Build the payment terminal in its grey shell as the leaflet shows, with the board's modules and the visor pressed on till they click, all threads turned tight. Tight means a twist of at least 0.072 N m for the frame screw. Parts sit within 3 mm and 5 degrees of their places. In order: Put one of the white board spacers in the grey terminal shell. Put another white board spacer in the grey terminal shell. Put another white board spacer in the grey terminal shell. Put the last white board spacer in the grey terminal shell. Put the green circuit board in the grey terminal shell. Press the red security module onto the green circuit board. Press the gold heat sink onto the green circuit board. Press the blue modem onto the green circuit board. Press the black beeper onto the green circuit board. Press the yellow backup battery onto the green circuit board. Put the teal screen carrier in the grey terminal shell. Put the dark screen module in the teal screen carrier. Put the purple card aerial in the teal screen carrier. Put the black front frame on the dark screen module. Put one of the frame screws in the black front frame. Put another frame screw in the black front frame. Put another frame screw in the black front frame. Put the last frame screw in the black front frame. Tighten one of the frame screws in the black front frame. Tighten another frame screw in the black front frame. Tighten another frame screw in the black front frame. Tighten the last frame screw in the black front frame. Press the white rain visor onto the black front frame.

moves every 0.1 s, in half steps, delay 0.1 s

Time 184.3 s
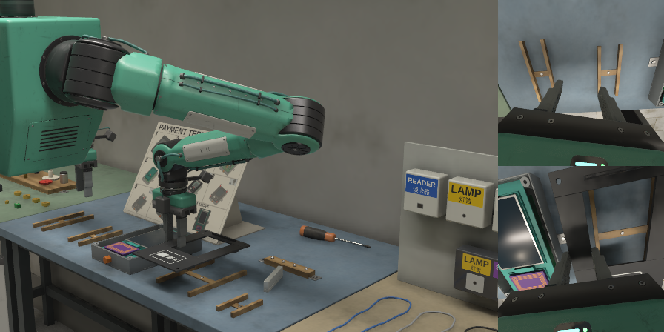C513 R454642646500600500572500431035e525560589 L386631718500600500552500414060e297563743

R397498583 L499498499
R399500582
R406498575
R419502563
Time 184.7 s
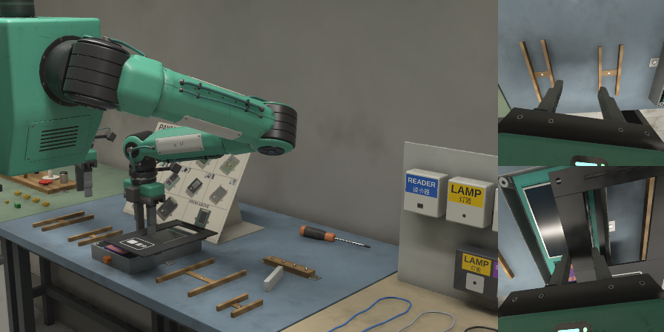C513 R433642664500600499572499431035e513566616 L385631718500600500552500414060e297563743

R448508541
R475516520
R491512505
hold
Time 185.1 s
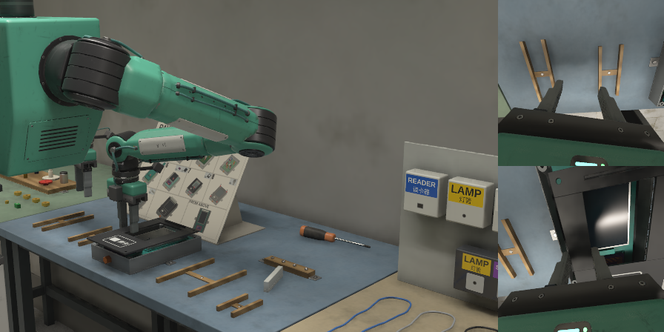C513 R423644672500600500572500431035e503570628 L385631718500600500552500414060e297563743

hold
hold
R502500514
R505502528
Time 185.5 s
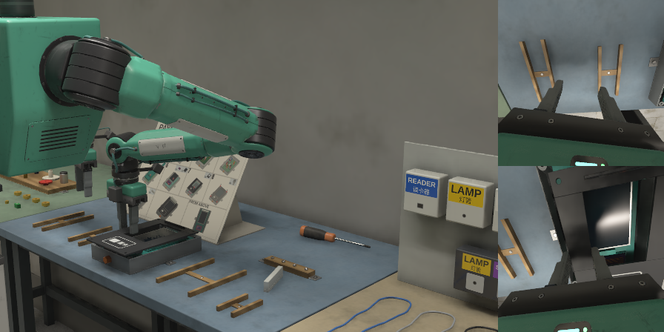C513 R423645672500600500572500431035e503571628 L385631718500600500552500414060e297563743

R503502535
R503502533
R502504520
R501504504
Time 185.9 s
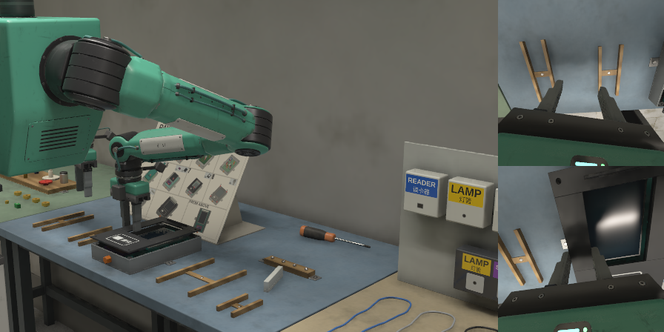C513 R424646680500600500572500431035e501570631 L385631718500600500552500414060e297563743

R500506497
R499508496
R500510497
R500510497
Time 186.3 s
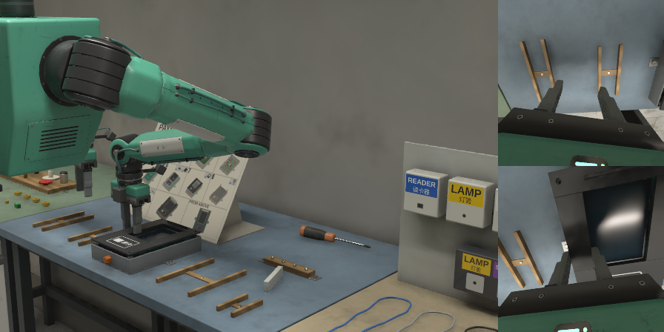C513 R424648680500600500572500431035e500571631 L386631718500600500552500414060e297563743

R500508497
R500506497
hold
hold
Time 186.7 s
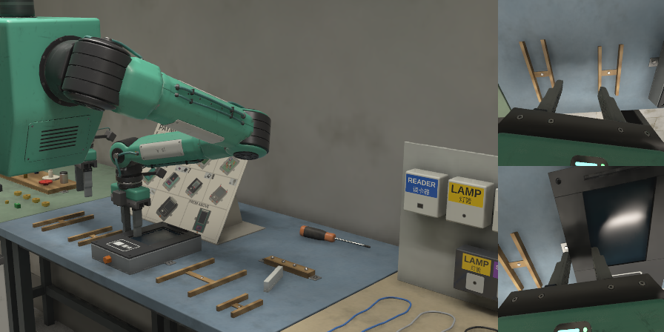C513 R424650680500600500572500431035e500572631 L385631718500600500552500414060e297563743

hold
R500500497500500500510
R500500497500500500507
R500496497
R502476496
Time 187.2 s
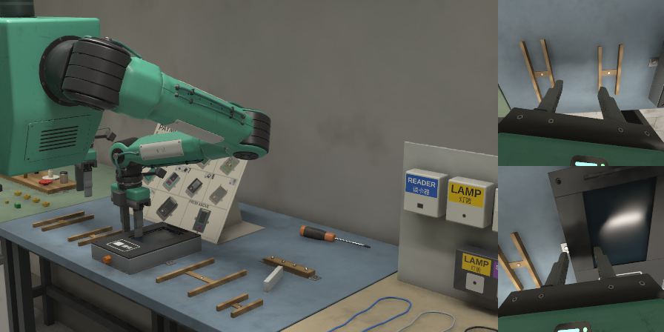C513 R424650680500600500572500431042e500572631 L385631718500600500552500414060e297563743

R510456493500500500480
R536458483
R563472471
R590488462
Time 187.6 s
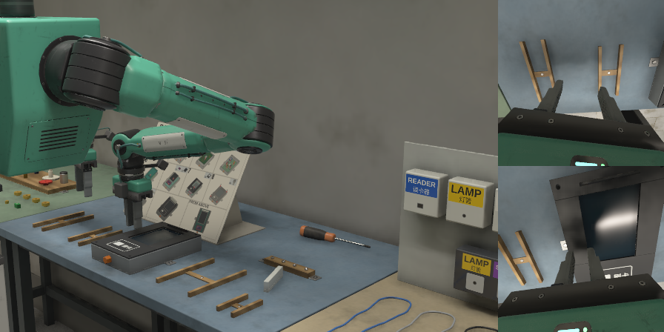C513 R427643679500600499572499431022e503568630 L385631718500600500552500414060e297563743

R606498455
R610502451
R612502452
R613502451
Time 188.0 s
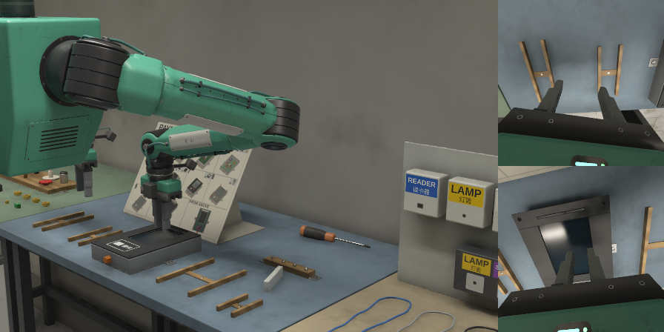C513 R447642670500600500572500431022e516562613 L386631718500600500552500414060e297563743

R613502451
R612502452
R612504452
R612504452
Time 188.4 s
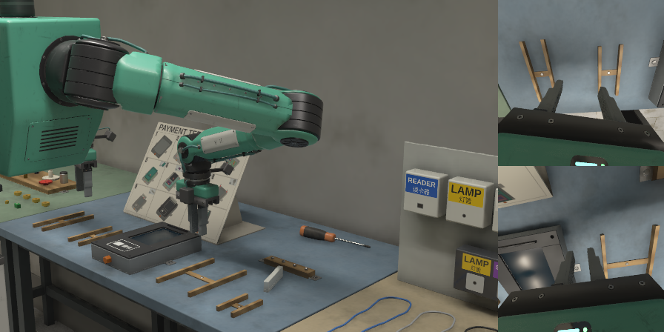C513 R471643661500600500572500431022e525556592 L385631718500600500552500414060e297563743

R613502451
R612502452
R612502452e506472425
R609502452e502476435
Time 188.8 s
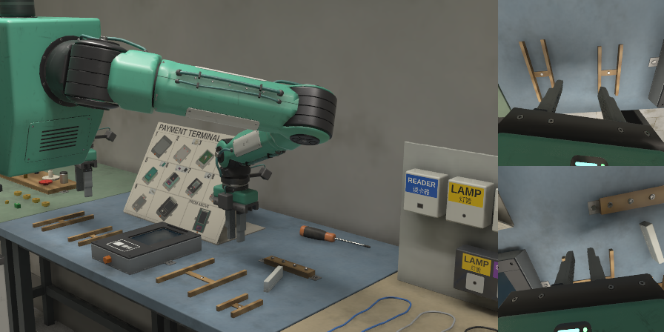C513 R495644651500600500572500431022e529551572 L386631718500600500552500414060e297563743

R612502452e499482438
R612502452e497486448
R609502455e497486456
R593502459
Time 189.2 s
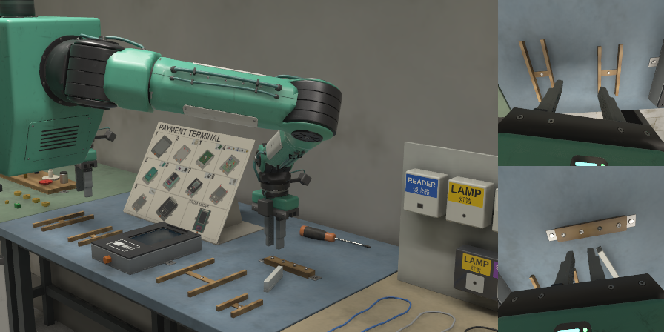C513 R519645641500600500572500431022e529547559 L386631718500600500552500414060e297563743

R575504468
R547514480
R519524491
R503518497
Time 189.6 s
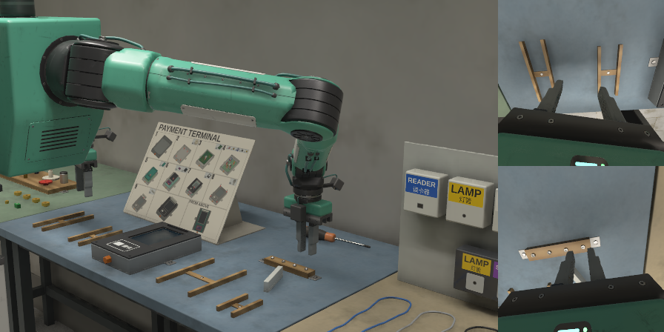C513 R535646635500600500572500431022e528546553 L386631718500600500552500414060e297563743

R499506499
hold
hold
hold
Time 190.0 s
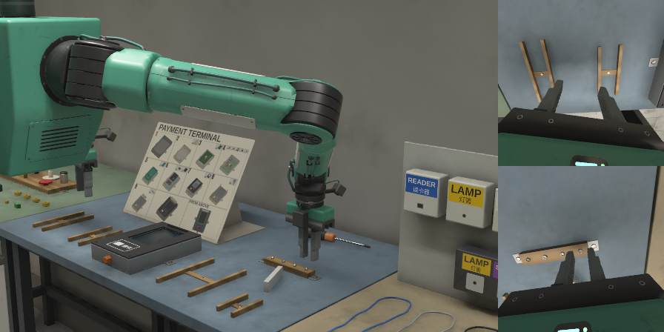C513 R536649634500600500572500431022e528547554 L386631718500600500552500414060e297563743

hold
R494512497
R489526494
R489534494
R494530497
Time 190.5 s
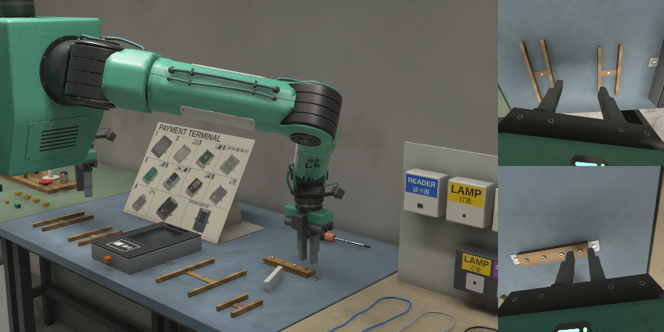C513 R535652634500600500572500431022e528548554 L386631718500600500552500414060e297563743

R499516499
hold
hold
R499498499500500500478
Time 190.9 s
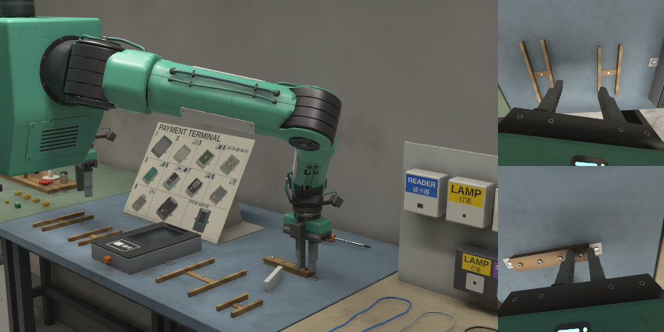C513 R534656634500600500572500431022e528550555 L386631718500600500552500414060e297563743

hold
hold
hold
R499484499
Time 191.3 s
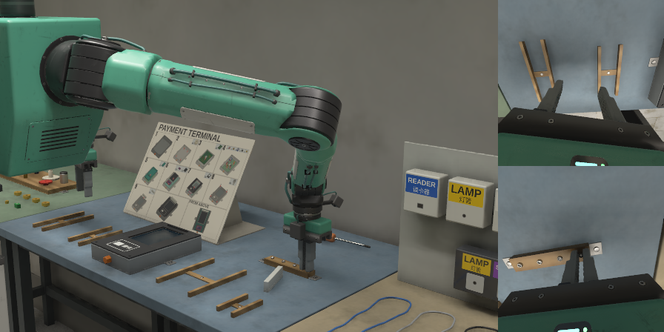C513 R534656634500600500572500431008e528550555 L386631718500600500552500414060e297563743

R497460500
R489436505500502500500
R470420517500506500500
R445430535500514500500e507476519
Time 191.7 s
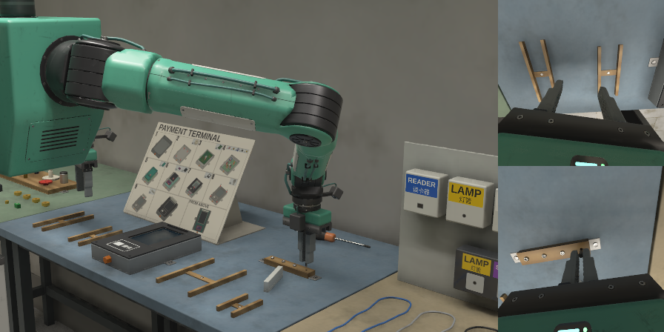C513 R534649634500600500572500430008e528547553 L386631718500600500552500414060e297563743

R422456554500520500500e509490544
R408482565500522500500e508506567
R399494571500522500500e506514577
R400498569501522501500
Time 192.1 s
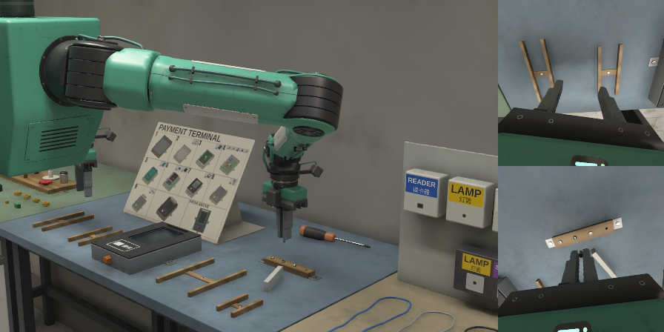C513 R519639645500600500562499422008e529545561 L386631718500600500552500414060e297563743

R399498568501524501500
R400496566500524500500
R400496569500524500500
R402496571503524500500
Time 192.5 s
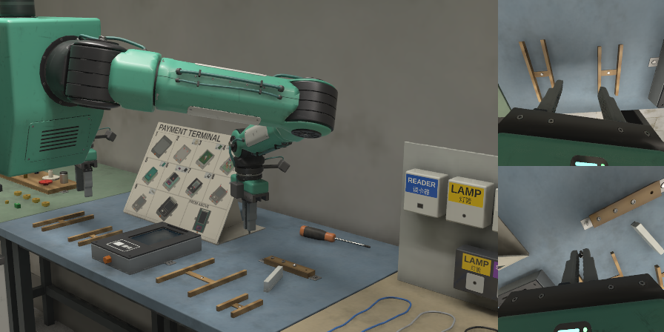C513 R498639659500600499548499412008e529549578 L386631718500600500552500414060e297563743

R402498568503524500500e477522596
R400496566501522501500
R402496568500522500500
R400496569500524500500
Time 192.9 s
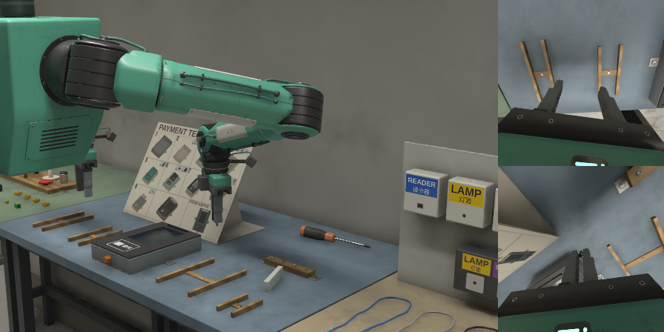C513 R477638674500600500533500405008e524554599 L386631718500600500552500414060e297563743

R402498568501524501500
R402496565501524501500
R402496565503522500500
R413500557501520499500
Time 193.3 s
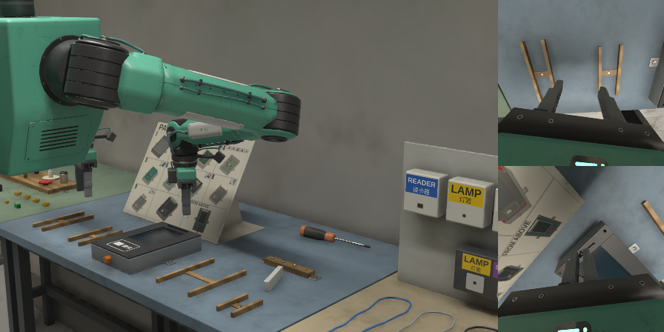C513 R456638689500600499515500401008e514560619 L385631718500600500552500414060e297563743

R429508547500518500500
R454518533501512501500
R480530514
R494528500
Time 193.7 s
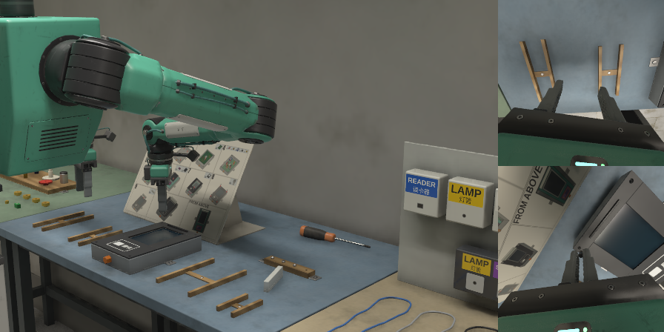C513 R441640700500600499503499400008e502564633 L385631718500600500552500414060e297563743

R500514497500500500500
hold
hold
hold
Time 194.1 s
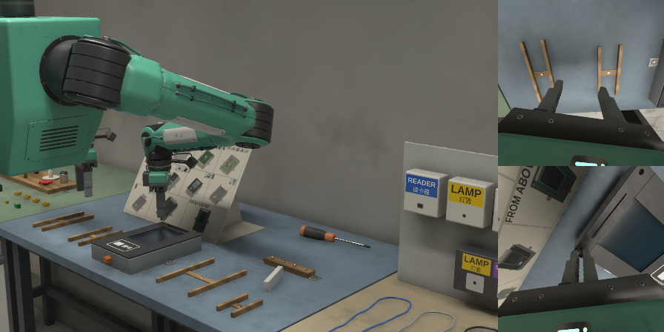C513 R440644700500600500502500400008e501566633 L386631718500600500552500414060e297563743

R502500496
R502502496
R502504496
R500506497
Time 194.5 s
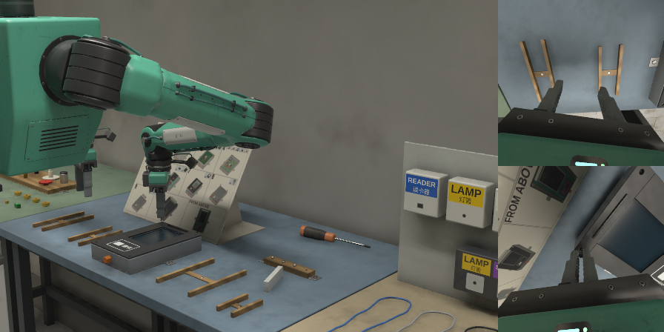C513 R440644700500600500503500400008e501567633 L385631718500600500552500414060e297563743

R500508497
R500508497
R500506497
R500506497
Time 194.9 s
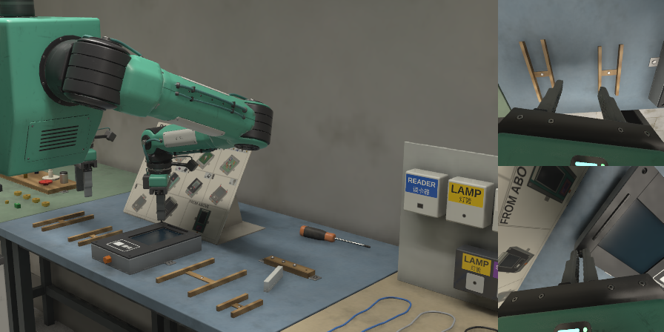C513 R440646700500600500503500400008e501568633 L385631718500600500552500414060e297563743

R500506497
R500508497
R500506497
R500498497
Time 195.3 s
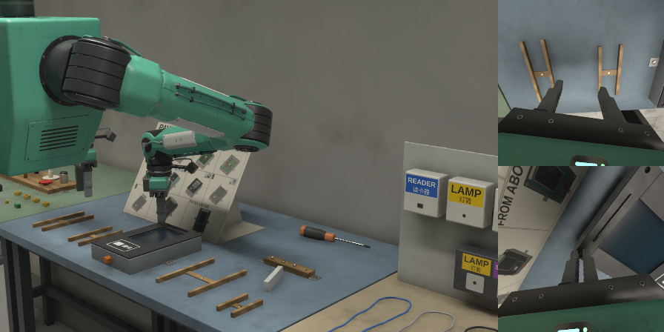C513 R441647700500600500503500400008e500568633 L386631718500600500552500414060e297563743

hold
hold
hold
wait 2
R500498497500550500500
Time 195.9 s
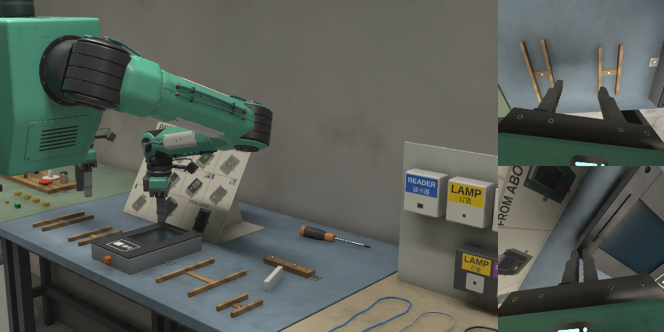C513 R441647700500600500503500400008e501568633 L385631718500600500552500414060e297563743

R500498497500600500500
R500498497503620500500
R501498499503622500500
R501498499501624501500
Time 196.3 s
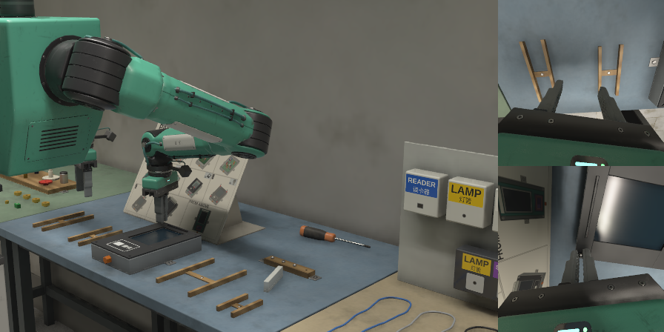C513 R440647700500600500449500414008e500573631 L385631718500600500552500414060e297563743

R501498499500624500500
R501498499500622500500
R501498499501614499510
R501498499501574499509
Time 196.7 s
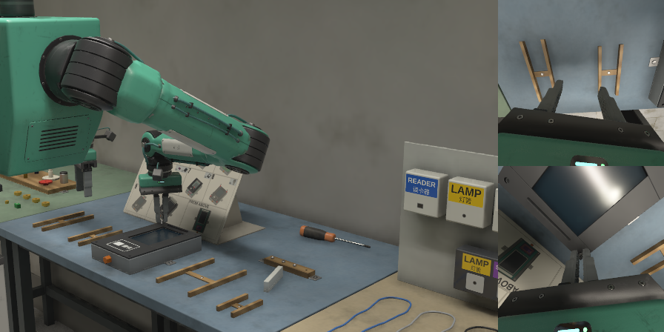C513 R440647700500600499401500485008e497581627 L385631718500600500552500414060e297563743

R500500497501528501500
hold
R500494497
R502474496
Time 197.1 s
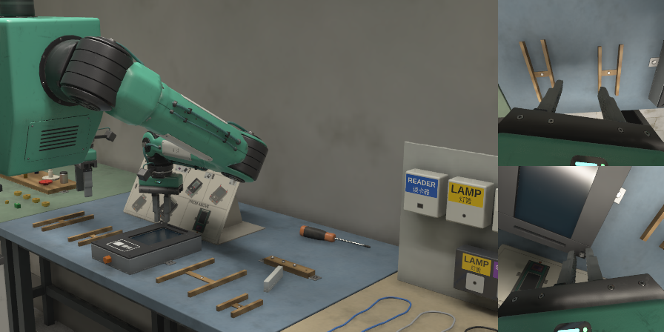C513 R441647700500600500402500519017e496584626 L386631718500600500552500414060e297563743

R509456489500498500505
R530458474500492500500
R556472458500486500500
R581488443500480500500
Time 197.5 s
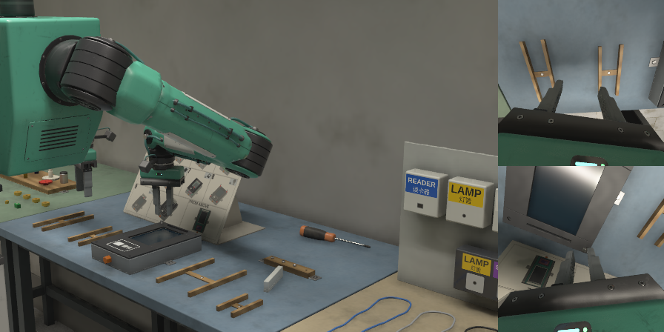C513 R443641698500600500401500516022e500581624 L385631718500600500552500414060e297563743

R593498432500478500500
R597502428500476500500
R600502428499476499500
R598502429499476499500
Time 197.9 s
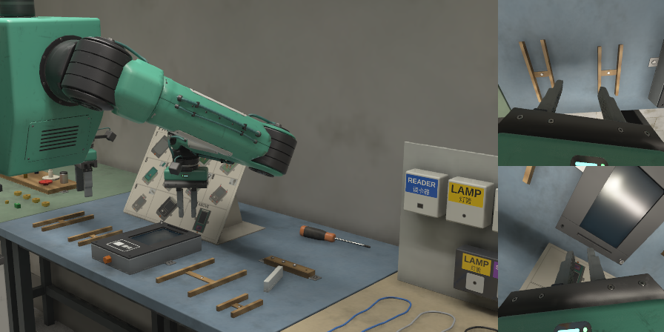C513 R462640685500600500400500501022e513576607 L386631718500600500552500414060e297563743

R598502429500476500500
R600504428500476500500
R600504428500476500500
R601502427500476500500
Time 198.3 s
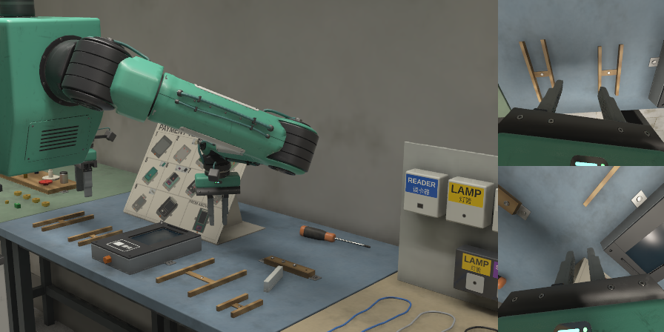C513 R483641671500600500401500483022e522570588 L385631718500600500552500414060e297563743

R600502428500476500500
R600502428499476499500
R600502428499476499500
R597502431500476500500
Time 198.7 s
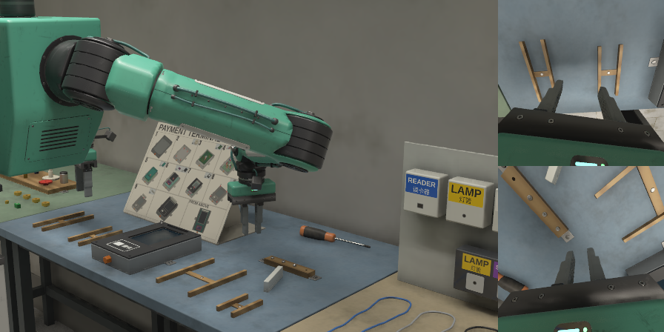C513 R504642656500600500406500466022e526563568 L386631718500600500552500414060e297563743

R593504432500478500500
R578512443500480500500
R555522459500486500500
R530534477499492499500
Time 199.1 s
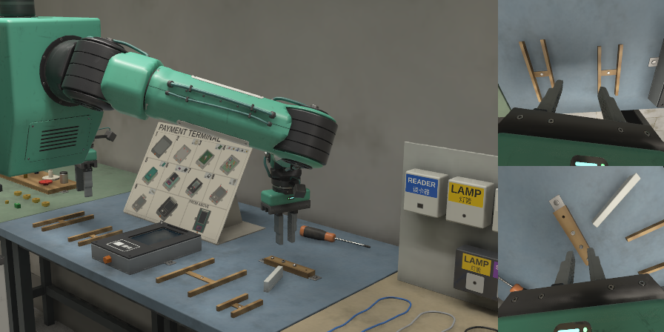C513 R524643643500600500413500451022e526559554 L386631718500600500552500414060e297563743

R509538492
R499526499
hold
hold
